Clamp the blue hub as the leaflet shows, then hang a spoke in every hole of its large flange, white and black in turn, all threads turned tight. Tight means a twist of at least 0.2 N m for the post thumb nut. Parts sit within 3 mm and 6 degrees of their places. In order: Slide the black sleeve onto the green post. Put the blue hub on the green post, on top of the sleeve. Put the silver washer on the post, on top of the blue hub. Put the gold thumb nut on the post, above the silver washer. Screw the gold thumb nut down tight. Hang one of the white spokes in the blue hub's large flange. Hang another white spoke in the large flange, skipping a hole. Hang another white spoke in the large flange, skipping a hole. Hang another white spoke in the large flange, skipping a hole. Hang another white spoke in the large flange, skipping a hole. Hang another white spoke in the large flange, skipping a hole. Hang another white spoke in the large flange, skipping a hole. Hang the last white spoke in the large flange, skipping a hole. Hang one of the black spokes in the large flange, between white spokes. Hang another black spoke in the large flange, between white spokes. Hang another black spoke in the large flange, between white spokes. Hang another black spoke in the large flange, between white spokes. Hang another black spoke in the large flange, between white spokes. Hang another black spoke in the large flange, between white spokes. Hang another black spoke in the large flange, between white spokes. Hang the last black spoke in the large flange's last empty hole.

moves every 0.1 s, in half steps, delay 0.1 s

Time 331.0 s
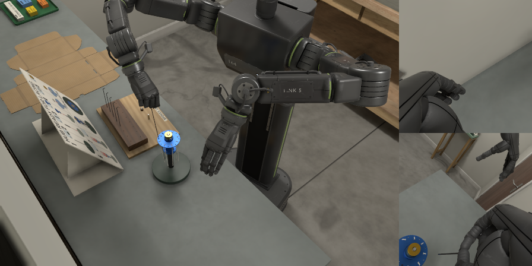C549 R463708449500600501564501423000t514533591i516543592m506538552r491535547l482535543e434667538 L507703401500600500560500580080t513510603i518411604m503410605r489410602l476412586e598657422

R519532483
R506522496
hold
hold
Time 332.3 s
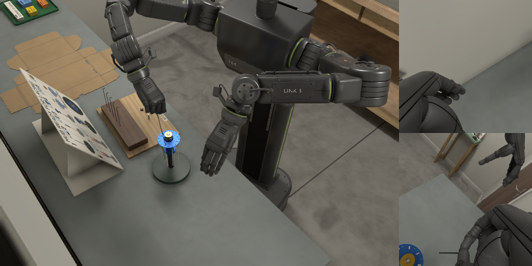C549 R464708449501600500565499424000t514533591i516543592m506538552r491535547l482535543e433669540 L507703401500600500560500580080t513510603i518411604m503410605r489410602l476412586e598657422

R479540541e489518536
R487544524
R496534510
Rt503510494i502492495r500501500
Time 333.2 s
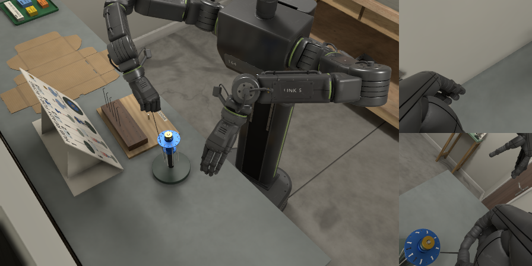C549 R460715456501600500565499424000t514533591i516543592m506538552r491536547l482535543e431672545 L507703402500600500560500580080t513510603i518411604m503410605r489410602l476412586e598657422

R502514510
R502514506
R504512500
R504510498
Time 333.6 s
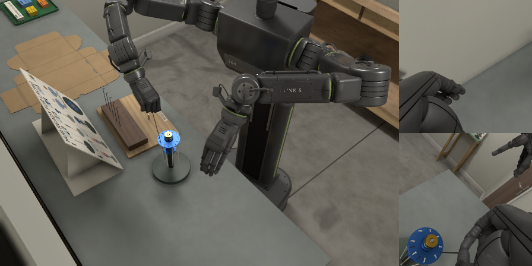C549 R460717457501600500565499424000t514533591i516543592m506538552r491536547l482535543e431673546 L507703402500600500560500580080t513510603i518411604m503410605r489410602l476412586e598657422

R506506494
R508502490
R510498486
R513496484
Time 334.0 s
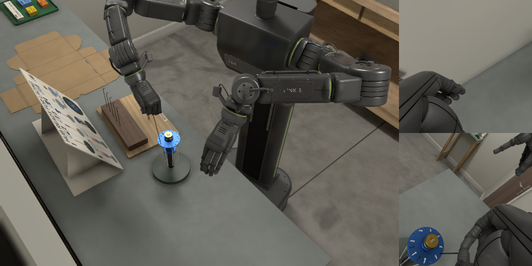C549 R461719455501600500565500424000t514533591i516543592m506538552r491536547l482535543e431673544 L507703402500600500560500580080t513510603i518411604m503410605r489410602l476412586e598656422

R513498484
R513498482
R513496484
R513494484
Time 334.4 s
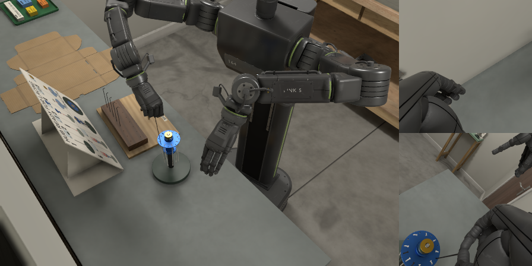C549 R463718452501600500565500424000t514533591i516543592m506538552r491536547l482535543e432672541 L507703401500600500560500580080t513510603i518411604m503410605r489410602l476412586e598657422

R510494486
R510496486
hold
R504498496
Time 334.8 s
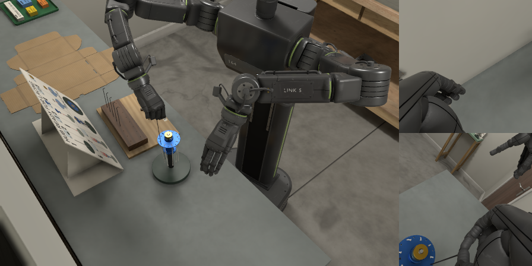C549 R464718450501600500565500424000t514533591i516543592m506538552r491536547l482535543e432672538 L507703402500600500560500580080t513510603i518411604m503410605r489410602l476412586e598657422

hold
hold
R502498502
hold
R504510500502500502500t503515489i503487490m500499501e504494490
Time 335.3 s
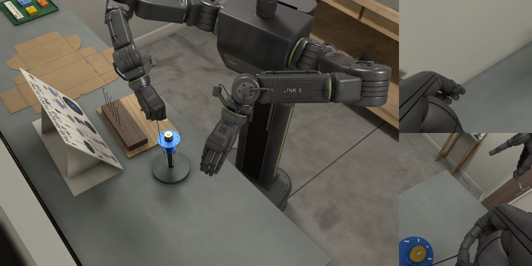C549 R465718449501600500565500424000t514533591i516543592m506538552r491536547l482535543e432672538 L507703402500600500560500580080t513510603i518411604m503410605r489410602l476412586e598657422

R504534496504500504500t505522482i505481483r500500501
R506562492510502508500t505524481i505480482
R508588488516502515500i505479481r500500499
R510602488516502515500t505524480r500500499e512512444
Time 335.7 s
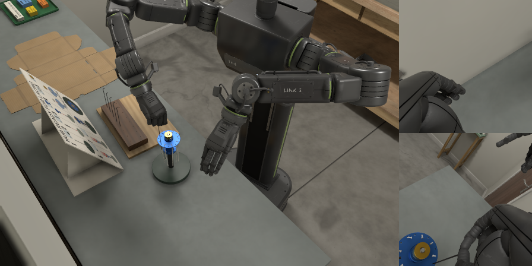C549 R465726448497600505565506424000t514533591i516543592m506537553r491536548l482535543e433673534 L507702402500600500560500580080t513510603i518411604m503410605r489410602l476412586e598657422

R508608492514502512500
R506594496508502508500m500501499
R502572500
R502544502t503514491i503488491
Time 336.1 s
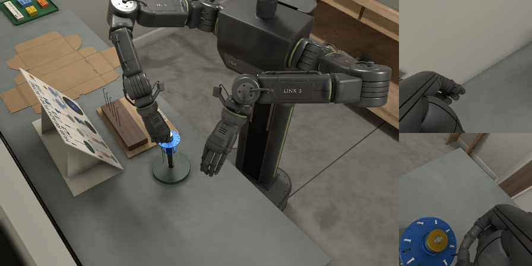C549 R466743447491599512563515424000t514533591i516543592m506538553r491536547l482535543e434676527 L507703401500600500560500580080t513510603i518411604m503410605r489410602l476412586e598657422

Rt500500499i500499500m500499501
R502504502t500499500i500501500
R502496502t500498500i500502500
R500482502t500497500i500503500
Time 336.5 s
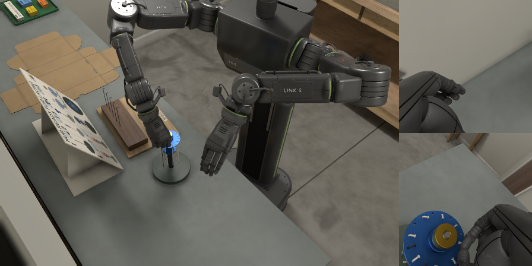C549 R466745447491599511563515424000t514532591i516544592m506537553r491536547l482535543e434677527 L507703402500600500560500580080t513510603i518411604m503410605r489410602l476412586e598657422

R500462502t500494500i499507500m500500503r500500501l500500501
R510452508498494498500i499508500m500500505r500498505l500498505
R527456519494482494500t500496499m500499506r500499504l500499503
R543470530490472492500t500503499i500499499m499500505e491506522
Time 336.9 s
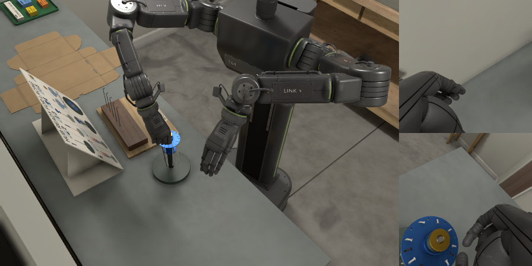C549 R467739448492599510566513426005t514527591i515552592m506537558r492534551l482533546e434676529 L507703402500600500560500580080t513510603i518411604m503410605r489410602l476412586e598657422

R551484534488464488500i500496500m499500504r500500502l500500501e489514522
R553498534488462486500
R551514532490464486500
R539526525492472490500r500500502l501500501
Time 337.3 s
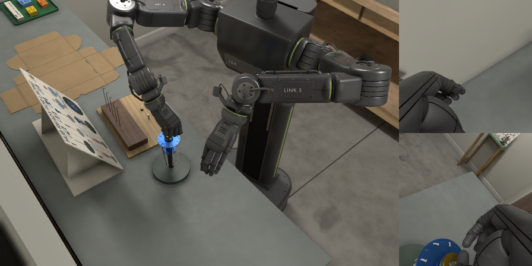C549 R476738453497600502581503441000t514530590i515548592m505536562r492534553l481533547e432679532 L507703402500600500560500580080t513510603i518411604m503410605r489410602l476412586e598656422

R523538517l501500501
R510534508498494496500r500500502l500500501
R504522504l500500501
Rl500500501
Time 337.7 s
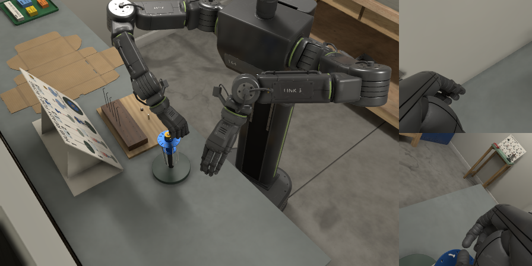C549 R479744454500600500585500447000t514531590i515548592m505536562r492534555l482533549e431683532 L507703402500600500560500580080t513510603i518411604m503410605r489410602l476412586e598656422

Rr500499501
hold
Rl501500501
hold
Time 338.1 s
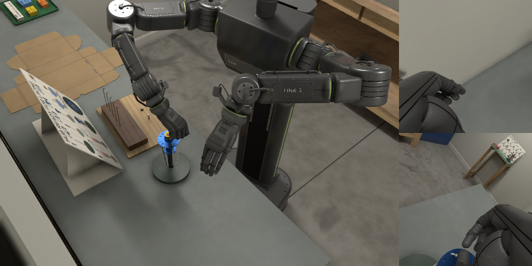C549 R479744454501600500584500446000t514531590i515548592m505536562r492533556l482533550e431683532 L507703402500600500560500580080t513510603i518411604m503410605r489410602l476412586e598656422

hold
hold
R500498502
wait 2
R498508504
R498516506
R498520506
R500518506
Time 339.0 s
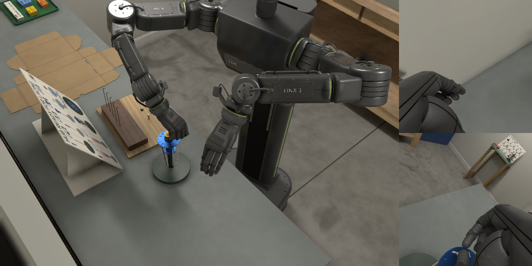C549 R478745455501600500584500446000t514531590i515548592m505536562r492533556l482533550e431685532 L507703402500600500560500580080t513510603i518411604m503410605r489410602l476412586e598656422

hold
R502504502
hold
hold
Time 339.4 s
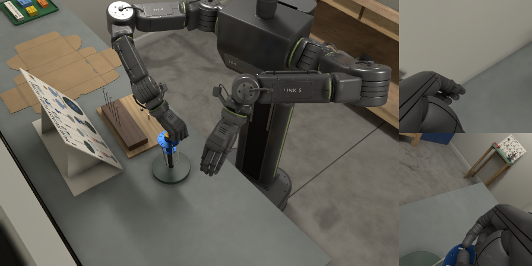C549 R478747455501600500584500446000t514531590i515548592m505536562r492533556l482533550e431685532 L507703402500600500560500580080t513510603i518411604m503410605r489410602l476412586e598656422

hold
Rt501504500i501495499
Ri501495500
Rt500504500
Rt500502500i500499500
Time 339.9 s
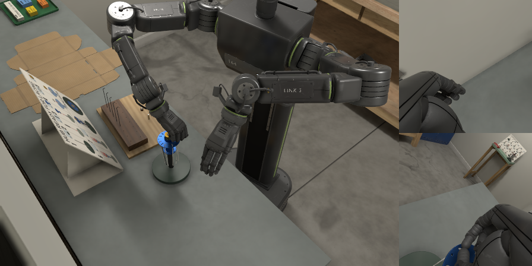C549 R478747455500600500584500446000t515533591i516545592m505537562r492533556l482533550e431685532 L507703402500600500560500580080t513510603i518411604m503410605r489410602l476412586e598656422

Rt500502498i500497498r500500499
Rt501506496i501494496m500500498r500500497l500500498
Rt501508495i501492495m500500497
Rl500500498
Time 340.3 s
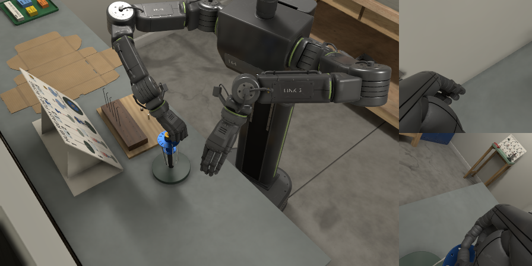C549 R478747455501600500584500446000t515533590i516544592m505537561r492533555l482533550e431685532 L507703402500600500560500580080t513510603i518411604m503410605r489410602l476412586e598656422

Ri500492495m500500497r500500498l500500498
Rr500500498
Rt502507496i498492495m500500497r500500498l501500498
Rt503505498i500493496r500500498
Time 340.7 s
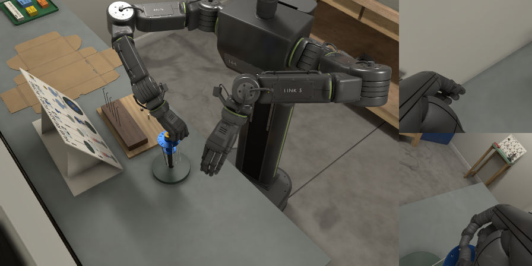C549 R479747455501600500584500446000t513535589i516544592m505537557r492533552l482533547e431685532 L507702402500600500560500580080t513510603i518411604m503410605r489410602l476412586e598656422

Rt503503499i501495497m500500498l500500498
R498496498
R498492500m500500501r500502500l500501500
hold
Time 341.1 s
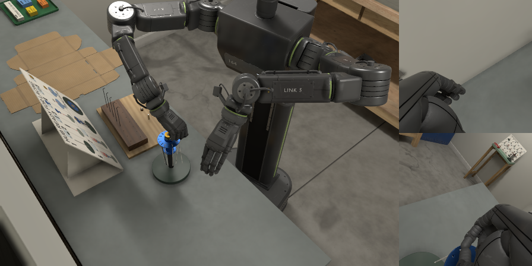C549 R479747455501600500584500447000t514534590i516544592m505537555r492533550l482533545e431685532 L507702402500600500560500580080t513510603i518411604m503410605r489410602l476412586e598656422

R500492500l500500501
hold
Rt502503499
hold
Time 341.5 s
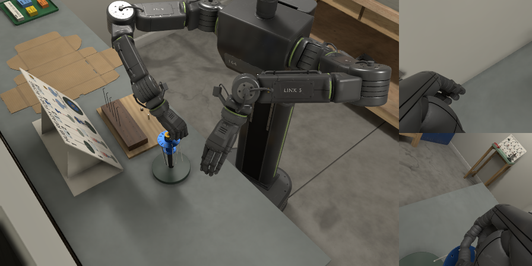C549 R478747455500600500584500447000t514534590i516544592m505537557r492535550l482534546e431685533 L507702402500600500560500580080t513510603i518411604m503410605r489410602l476412586e598656422

hold
R500500500
R500502500500502500500
R498502500500512500500e502492498
